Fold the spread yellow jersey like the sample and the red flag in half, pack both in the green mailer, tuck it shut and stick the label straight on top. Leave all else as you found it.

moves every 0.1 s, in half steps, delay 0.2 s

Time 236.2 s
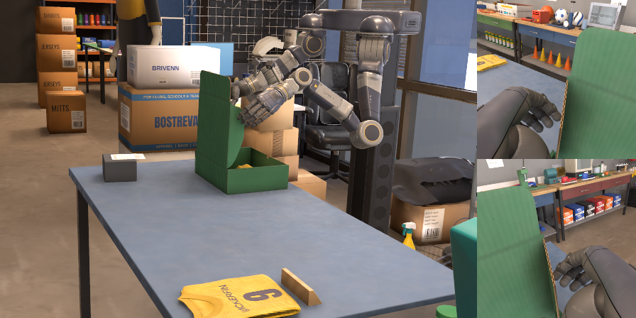C513 R488588798460571443412486545050t515514625i521581626m504579625r487580622l472581609e520581888 L510588748430571508525514596051t515486624i521419626m504420626r487420622l472418609e616602771

Ri501495499 L499500507
Li501506499
Ri501494499
hold
hold
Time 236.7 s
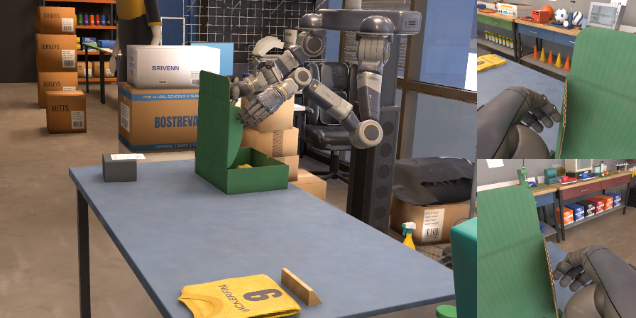C513 R488588797460571443412486545051t515514625i521581625m504579625r487580622l472581609e520581887 L509588749430571508525514596050t515486624i521421626m504420626r487420622l472418609e615602770

Ri500494500
hold
R503498497i500494500 Li500504500
R501500496i500494500 L499500504i500503500
R500500494
R501498493i500495500
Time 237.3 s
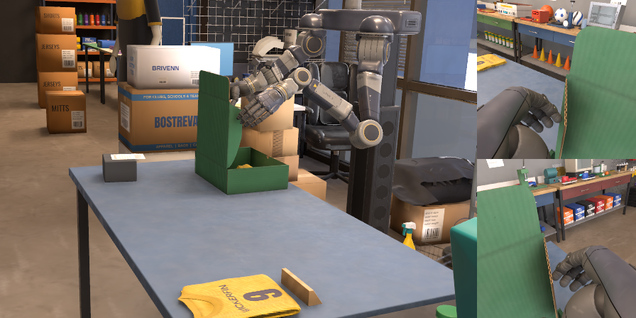C513 R488588797460571442412486545050t515514625i521580625m504579625r487580622l472581609e520581887 L509588749430571508525514596049t515486624i521422625m504420626r487420622l472418609e615602771

R501498493 Li501502499
hold
hold
R501500499 Li500502500
Ri500496499 Li500502500
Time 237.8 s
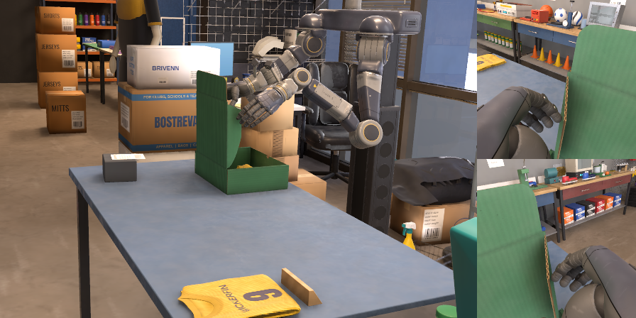C513 R487588796460571443412486545049t515514625i521578626m504579625r487580622l472581609e520580886 L509588749431571508526514596050t515486624i521422625m504420626r487420622l472418609e615602770

Ri500497499
Li500502500
Ri501498500
R501498504 L504500499
R500498511i501498500 L507500493
R500498517e497500517 L510500490
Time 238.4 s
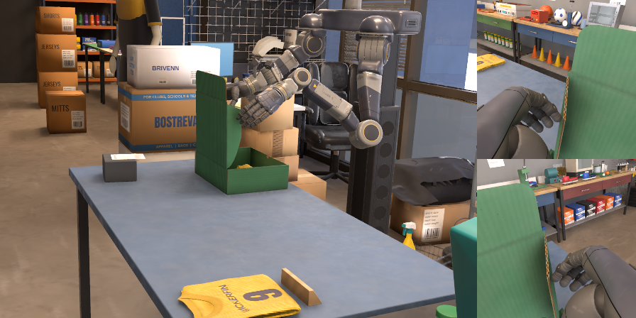C513 R487588795460571442411486544049t515514625i521578625m504579625r487580622l472581609e520580886 L509588749431571508526514596050t515486624i521421625m504420626r487420622l472418609e615602770

R499498521e497500520 L511498489i500502501
R499500521i500498500e502502521 L513498487
R499500521i500499500e503504520 L514500486
R499498521e503504520 L514500486i500501500
R499500521e503504520 L513500487i500500499
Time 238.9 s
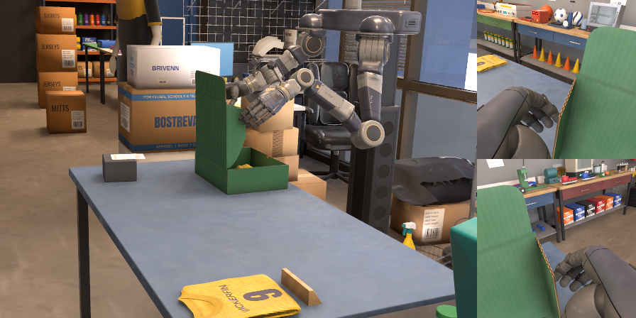C513 R487588800460571442411486544049t515514625i521578625m504579625r487580622l472581609e520581890 L511588746431571509526514596050t515486624i521422626m504420626r487420622l472418609e617603771

R499500518 L511498489
R499498516i499500500 L508498491i500499500
Ri499500500 L506498494
L504500499
hold
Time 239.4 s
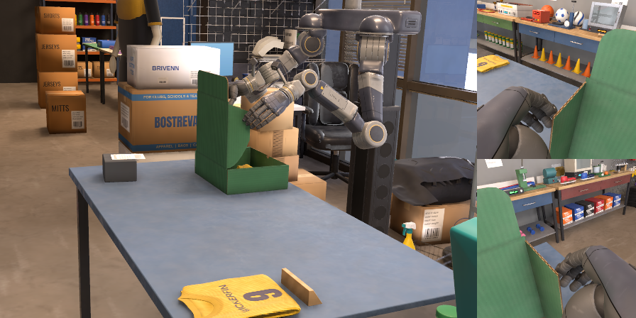C513 R486588805460571442411486544049t515514625i521578625m504579625r487580622l472581609e521582895 L514588742431571509526514596050t515486624i521421625m504420626r487420622l472418609e619603773

Ri501500500
R501500504 L501498501
R501500510500496500500 L506494497497502500500
R500498517500494500500 L510488490496504499500i500500499
R497498525500492500500 L514482486496506496500
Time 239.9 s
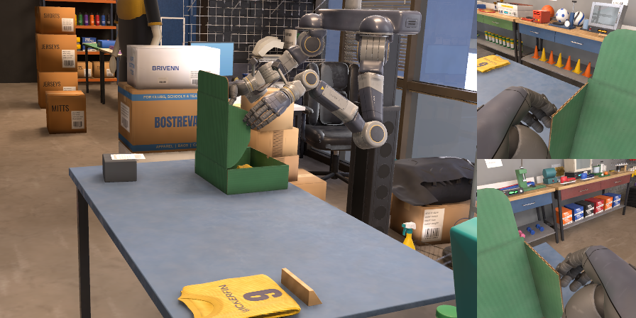C513 R486588805460571442411486544050t515514625i521579625m504579625r487580622l472581609e521582896 L514588742431572509526514595050t515486624i521421626m504420626r487420622l472418609e620603773

R496498533501488499500 L514476483491506494500
R493498538501486499500e510500561 L511470489490508493500
R492500542501482499500e513496566 L506464497490510493500i500500501
R489498540501480499500e516494566 L503460503487512493500
R487498535501480499500e514492562 L501458504486512492500
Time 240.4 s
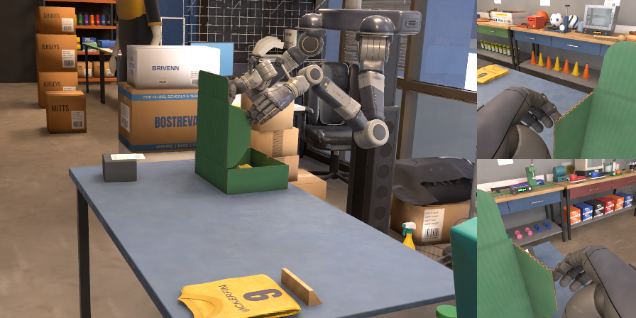C513 R485588813467572439407486534050t515514625i521579625m504579625r487580622l472581609e524583911 L517582738435575508533519592050t515486624i521421625m504420626r487420622l472418609e619600765

R489498531501480499500e513486558 L501456504487512490500
R487498527503478500500 L501456504489514492500
R485498524504478499500i500501500 L500458503489514492500
R483498523503480497500 L499460504487514490500e484462453
R483498520501480499500 L496462507486512492500e484460456
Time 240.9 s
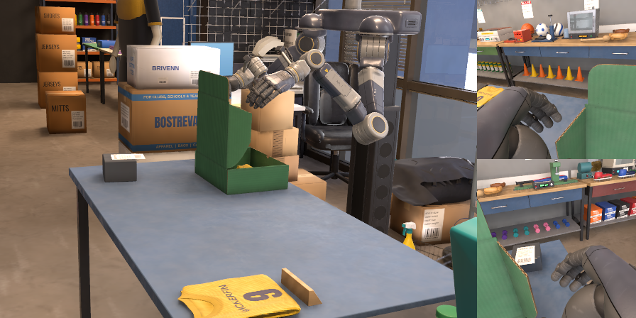C513 R482588821480574435402487516050t515514625i521579625m504579625r487580622l472581609e527580924 L517572738441581506545526586050t515486624i521421626m504420626r487420622l472418609e615594755

R485498518501478499500 L496462510486512492500
R486498517501478499500 L492460514487514490500
R486498514501480499500 L487460518489514492500
R486500509503480500500 L485462521489512492500
R487500504504480499500 L483464523487512490500
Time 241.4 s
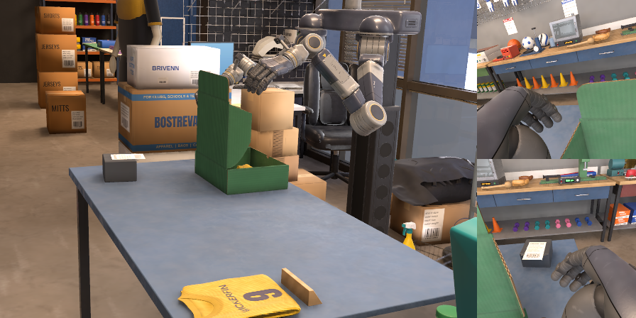C513 R477588826496576435401489493050t515514625i521580625m504579625r487580622l472581609e528570936 L516560741450587502559532574050t515486624i521421626m504420626r487420622l472418609e608580742

R489498503503480497500 L479468524486512492500
R492496500501478499500e480450509 L478472526487514493500
R490498499501478499500 L479474527489514492500
R490498496501480499500 L478478528487512490500
R490496493501480499500 L472482534487512493500
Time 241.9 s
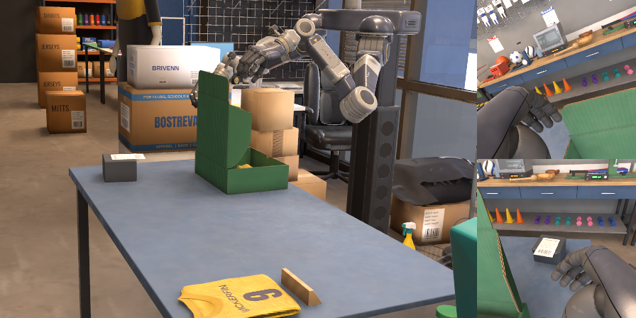C513 R474588827511577437404491473050t515514625i521580625m504579625r487580622l472581609e523557940 L510552747458591497570535562050t515486624i521421626m504420626r487420622l472418609e598569737

R489496492501478499500 L466484540487512493500e459462499
R486496492503478500500 L461486543489512492500e455458503
R487496490503480500500 L455486545489512492500e451460510
R486496489503480497500 L454490544489512492500
R486496486503478497500 L454492541489510494500
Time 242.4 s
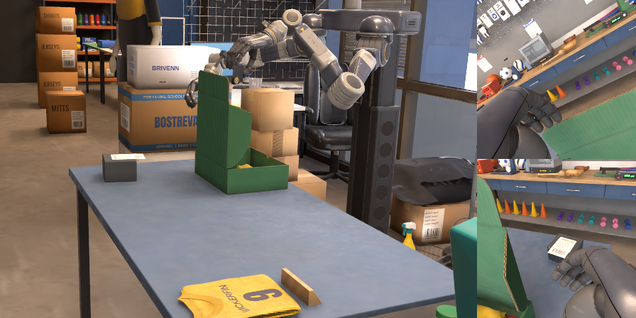C513 R470587825524578443412493454050t515514625i521580625m504579625r487580622l472581609e518552936 L500547757465593490580535549050t515486624i521421626m504420626r487420622l472418609e585558738

R487494485503478500500 L456500536491508497500
R487496482503480500500 L461512526494506497500
R489496480501480499500 L466526517
R491494480501482499500 L473538510
R491496483503486500500 L483538503
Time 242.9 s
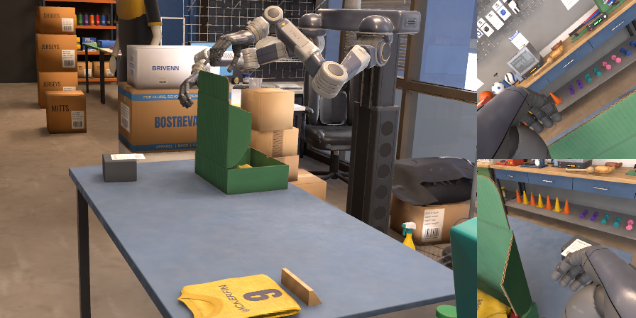C513 R466587821536579451423496437050t515514625i521580625m504579625r487580622l472581609e513554926 L487548767469594485585534539050t515486624i521421626m504420626r487420622l472418609e576554743

R493496484501488501500e484490468 L493532499e506514500
R496496487500490500500 L499524499
R500496492500494500500 L500516497
R501496496500498500500 L501508499
hold
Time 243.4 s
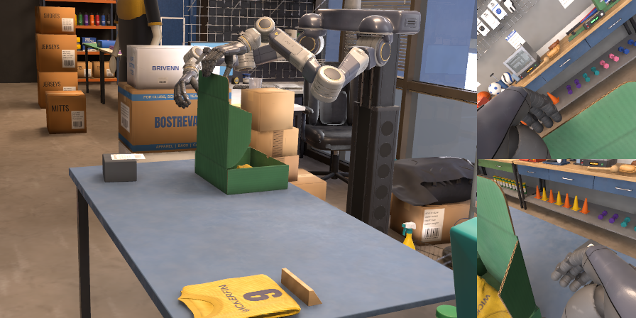C513 R464586817543579456431497428050t515514625i521580625m504579625r487580622l472581609e510553919 L483557767469594485585534540050t515486624i521421626m504420626r487420622l472418609e577557744

hold
hold
Lt500495500i500505500m500505500r500505500l500506500
R503500500 L501500499
Lt500495500i500506500m500505500r500505500l500506500
L501500499t500496500i500507500m500505500r500505500l500506500
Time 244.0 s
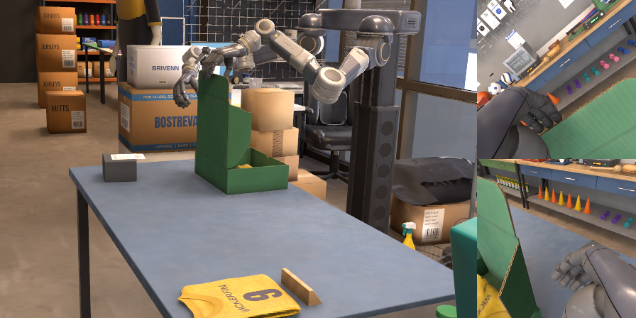C513 R464586817543579457432497427050t515514625i521580625m504579625r487580622l472581609e509553918 L483558767469594485585535540046t515484624i521423626m504423626r487423622l472421609e577558744

L501498499500502500500t500496500i500506500m500505500r500505500l500506500
L500498497t500496500i500507500m500505500r500505500l500506500
Lt500496500i500507500m500506500r500505500l500505500
L501500499t500495500i500507500m500505500r500505500l500505500
Lt500495500i500507500m500506500r500505500l500505500
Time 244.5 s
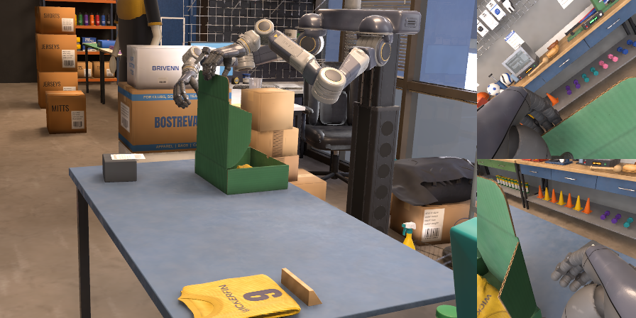C513 R464586817543579457432497427050t515514625i521580625m504579625r487580622l472581609e509553918 L483558766469594486586534539029t515477625i521434626m504431626r487431622l472431609e577558744

Lt500495500i500507500m500506500r500505500l501505500
Lt500495500i500507500m500506500r500505500l501505500
Lt500495500i500507500m500506500r500505500l500505500
Lt500495500i500507499m500506500r500505500l500504500
Lt500495500m500506500r500505500l500504500
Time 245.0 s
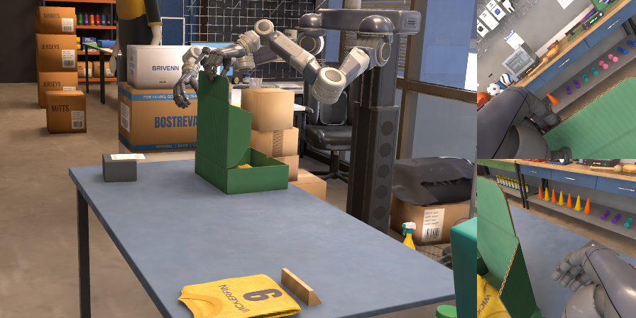C513 R464586817543579457432497427050t515514625i521580625m504579625r487580622l472581609e509553918 L482559766469594486586534539014t515470625i521443626m504440626r487438622l473438609e577558744

Lt500495500m500506500r500505500l500505500
Lt500494500m500505500r500505500
Lt500497499i500502499m500501499r500509500l500508500
Lt501491496i500506498m500501498r500508500l501501500
L503498500t501484494i499509497m500502498l501502500
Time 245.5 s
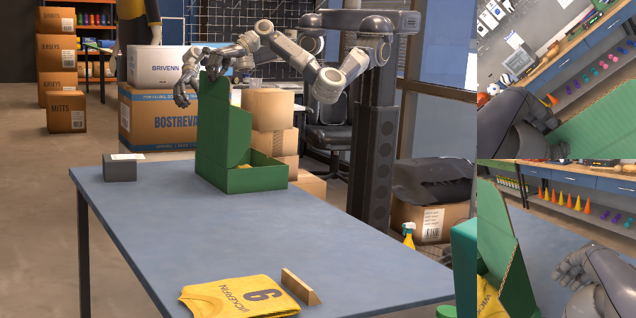C513 R464586817543579457432497427050t515514625i521580625m504579625r487580622l472581609e509553918 L483559766469594486586534539002t515465625i521449625m504448626r487447622l472445609e577558744

Lt502481493i499508497m500503498r501503499l502502499
Li499508497r501504498l501502499
Lr501505498
Lr501504498l500501500
hold
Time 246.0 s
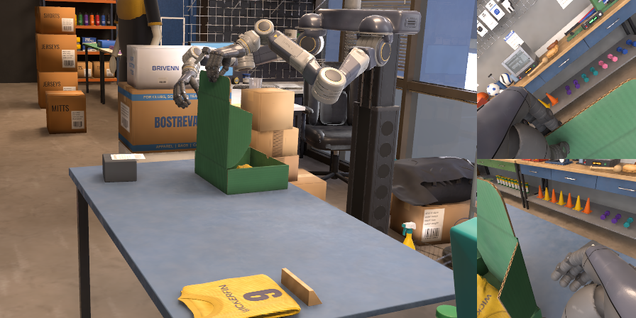C513 R464586817543579457432497427050t515514625i521580625m504579625r487580622l472581609e509553918 L483559766469594486586534539000t515464624i521451625m504449624r487450623l472446609e577558744

Lm501502500r501504498
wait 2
L504498501499500504500
L506498503497500509500
L510500504496498513500
L513500504492498517500
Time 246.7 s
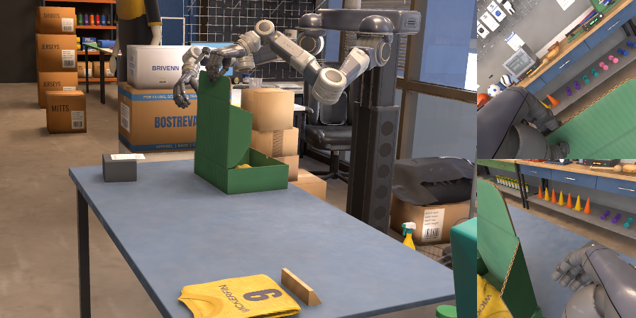C513 R464586817543579457432497427050t515514625i521580625m504579625r487580622l472581609e509553918 L483559766467593485585536538000t515464624i521450625m505450624r487450623l472446610e578559744

L514502503489500523500l501502499
L516502504489500526500
L514504506489498526500e530532498
L514504506489498526500
L514506506490500524500
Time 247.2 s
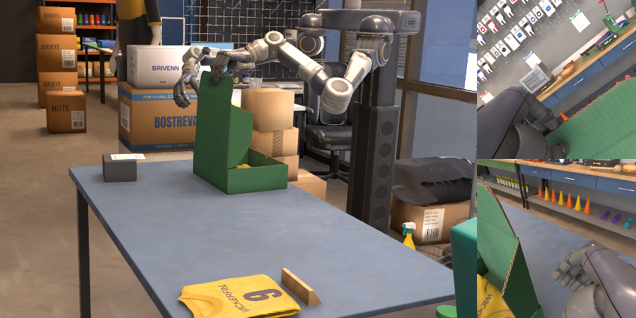C513 R464586817543579457432497427050t515514625i521580625m504579625r487580622l472581609e509553918 L485559768449582476575557534000t515465624i521450625m505450624r487450622l472446609e585568743

L514506506490500524500
L514508506489500523500
L514510506489500523500
L516514504489498526500t502482494i499511496
L516516504489498526500e540542520
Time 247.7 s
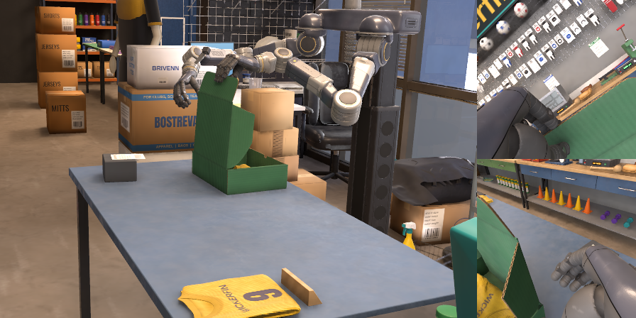C513 R464586817543579457432497427050t515514625i521580625m504579625r487580622l472581609e509553918 L488559769434569470563573528001t515465624i521449626m505450624r487451622l472446609e592576744

L513516504490500524500e538538518
L511516503492500523500e537536522
L510518501492498520500e534532522
L510518501492498517500
L508518500494500514500
